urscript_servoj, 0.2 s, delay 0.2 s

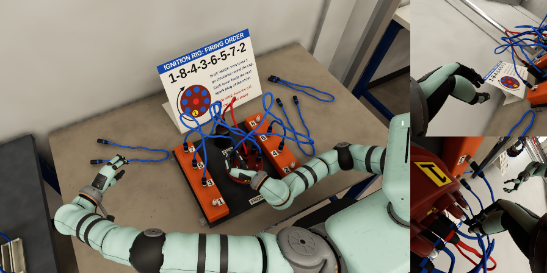R joints 57 -1 -75 95 -14 -92 19, 448 170 178, 97 -26 1, 26 97 2, 2, tips 14 29 106, 22 44 106, 5 42 106. L joints 81 85 -120 49 -105 -100 -88, 523 513 241, 49 -57 -66, -40 52 -75, 22, tips 13 -22 105, 20 -57 105, 5 -57 105. Torso joints 259. Base. Camera 4 460 1052, 52 -22 -83, -43 -90 -3
servoj([0.9908, -0.0132, -1.3060, 1.6571, -0.2400, -1.6033, 0.3254]) # right
rq_move(249) # right
set_thumb([0.014, 0.029, 0.106]) # right
set_index([0.022, 0.044, 0.106]) # right
set_middle([0.005, 0.042, 0.106]) # right
servoj([1.4195, 1.4910, -2.1027, 0.8573, -1.8295, -1.7490, -1.5360]) # left
rq_move(185) # left
set_thumb([0.013, -0.022, 0.105]) # left
set_index([0.020, -0.057, 0.105]) # left
set_middle([0.005, -0.057, 0.105]) # left
set_torso([0.259])
set_base([0.000, 0.000, 0.0000])

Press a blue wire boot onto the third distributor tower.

servoj([0.9933, -0.0075, -1.3359, 1.6224, -0.2450, -1.5930, 0.3690]) # right
rq_move(255) # right
set_thumb([0.018, 0.071, 0.083]) # right
set_index([0.014, 0.024, 0.096]) # right
set_middle([0.003, 0.024, 0.094]) # right
servoj([1.4105, 1.4776, -2.0989, 0.8371, -1.8224, -1.7557, -1.5264]) # left
set_index([0.020, -0.057, 0.106]) # left
set_base([0.000, 0.000, -0.0001])
